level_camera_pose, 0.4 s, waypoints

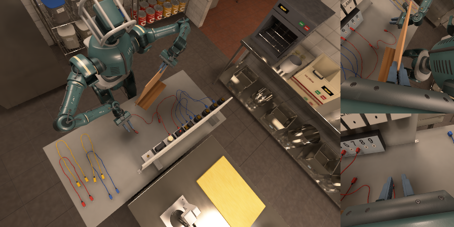R -70 1148 371, 53 68 -50, -68 0 -73, 24. L 99 857 679, -42 85 -32, -82 -21 53, 5. Base. Camera 1267, 17 90 40, 98 -19 0
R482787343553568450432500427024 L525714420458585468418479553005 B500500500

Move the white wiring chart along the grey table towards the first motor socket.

L554715442472585455404478519000
